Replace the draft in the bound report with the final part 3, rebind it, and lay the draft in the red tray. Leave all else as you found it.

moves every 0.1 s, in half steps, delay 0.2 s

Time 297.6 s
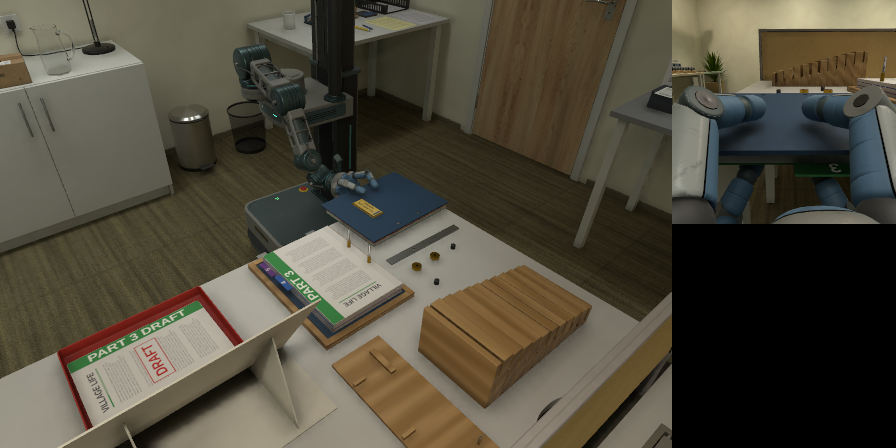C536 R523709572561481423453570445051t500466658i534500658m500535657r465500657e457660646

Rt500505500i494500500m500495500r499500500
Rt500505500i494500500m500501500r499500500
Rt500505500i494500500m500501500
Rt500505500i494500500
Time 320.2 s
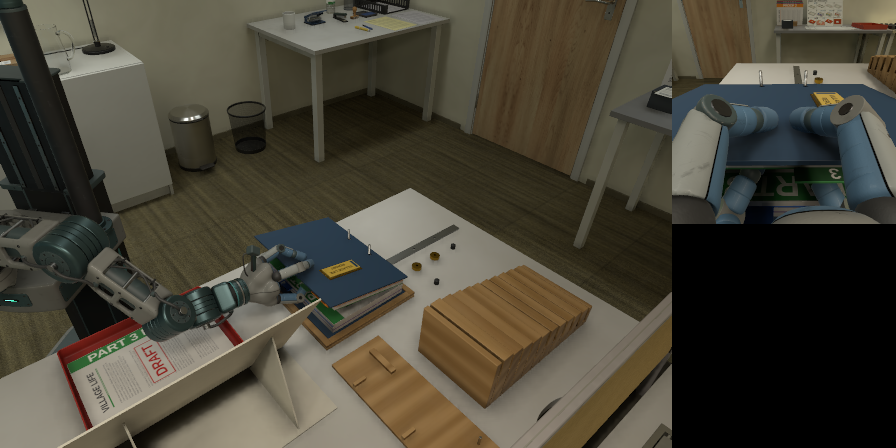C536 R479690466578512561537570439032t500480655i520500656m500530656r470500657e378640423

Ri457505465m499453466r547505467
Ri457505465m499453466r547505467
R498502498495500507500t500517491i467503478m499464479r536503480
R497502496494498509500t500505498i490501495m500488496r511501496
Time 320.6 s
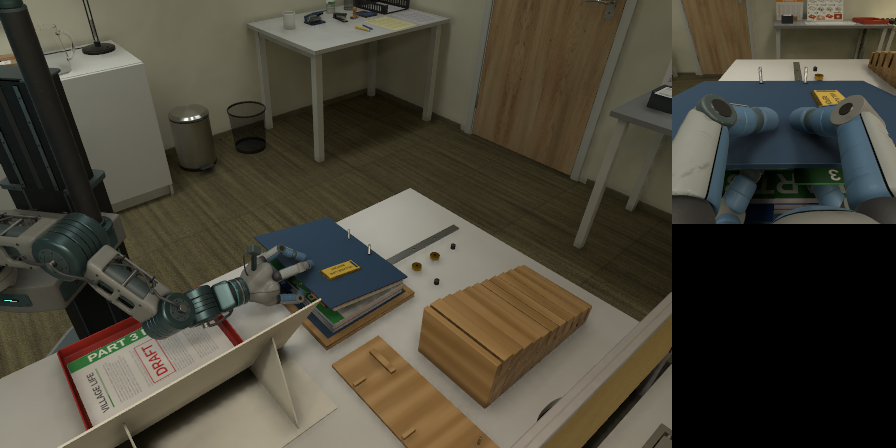C536 R479690466578513561536570438031t500480655i520500655m500530657r470500657e378639423

R497500496494498509500t500499500i501500500m500501500r499500500
R499500496493500507500t500498500i502500500m500502499r498500499
R499498496493500507500
R500498498493500507500t500499500m500499499
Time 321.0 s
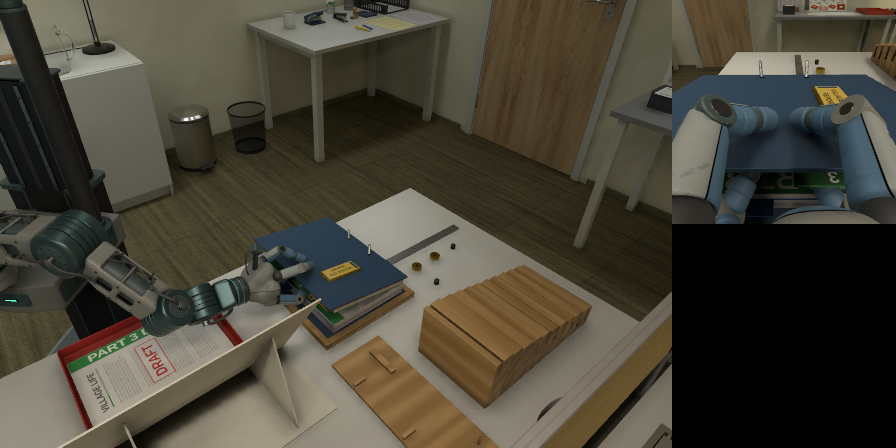C536 R478691466577518561533570437034t500479655i521500655m500532658r468500658e378637423

R500500498493500507500m500497499r503500499
R498498498493500507500m500496499r504500499
R497498496493500507500m500495499r505500499
R499498496493500507500r506500499
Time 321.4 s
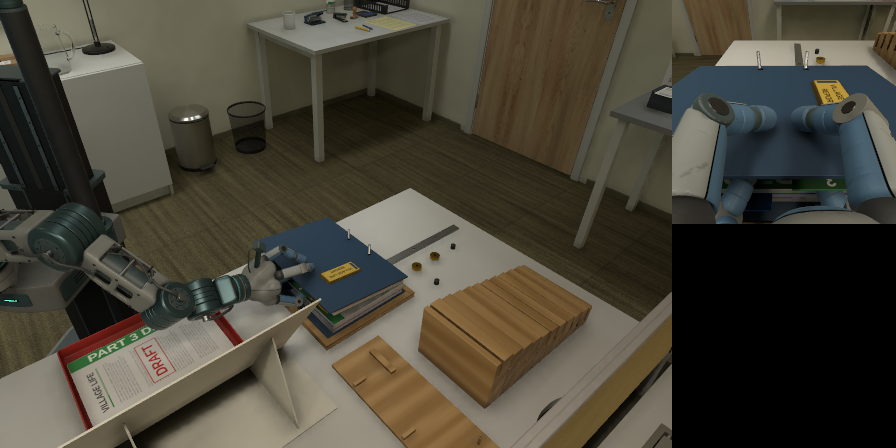C536 R479692465576525560530568434039t500478655i522500655m500536657r464500657e377634424

R499498494493500507500t500497500i503500500m500497498r504500498
R501498485495500507500
R503496475497500505500t500492501i509500501m500500498r501500498
R506494468496500503500t500492502i509500502m500501499r500500499
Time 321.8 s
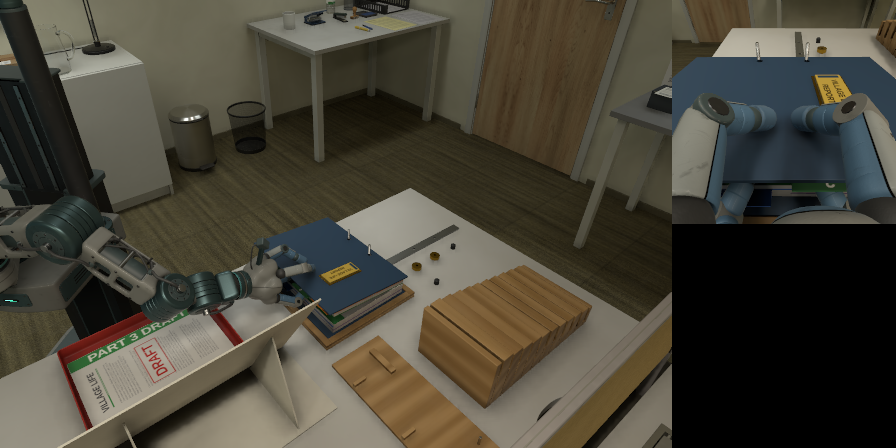C536 R479693465574532559526567431040t500477655i522500655m500535658r464500658e377630425

R508492468496500503500t500489501i512500501m500505499r496500499
R510490468t500491501i509500501m500505500r496500499
R510492468i507500501m500505500r497500499
R506494470498502500500
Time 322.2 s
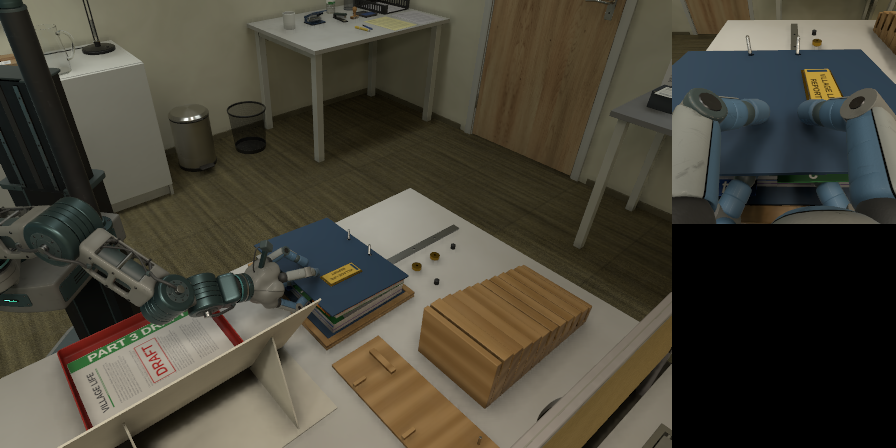C536 R480692459573536558524566429056t500466657i533500657m500541657r458500657e378631422

R501496475496500503500e494506489
R497498482494500503500
R491498487496500503500r504500500
R489500494m500498500r505500500
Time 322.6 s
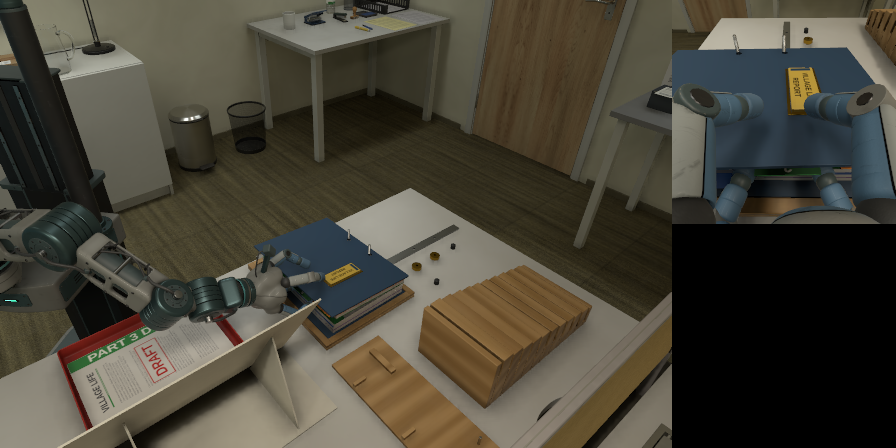C536 R481692455573537558523566429065t500462657i538500658m500546657r453500657e377632420

R487500496m500497500
R485502497500500500500r506500499
R483506497m500496500r506500499
R483510495502500500500m500496499r506500499
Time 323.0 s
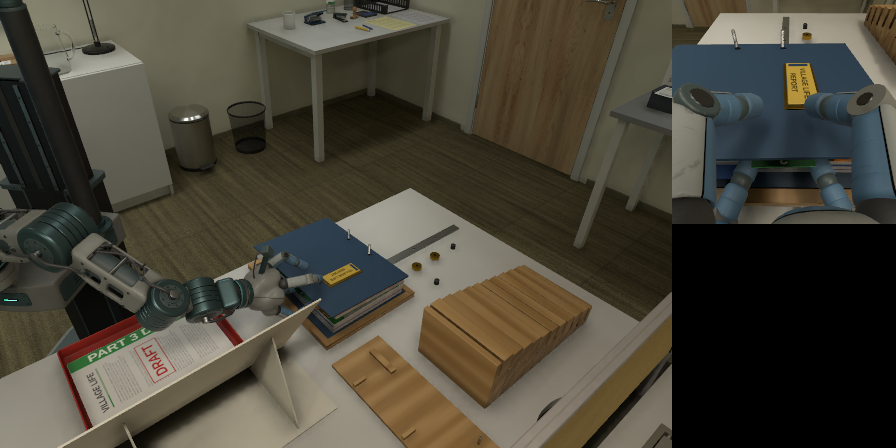C536 R480692453573538557523565428066t500462657i538500658m500546658r454500658e376631420

R485514495m500496499r506500499
R491512496500500500500m500495499
R495512497498500502500m500494499
R498510498496500503500
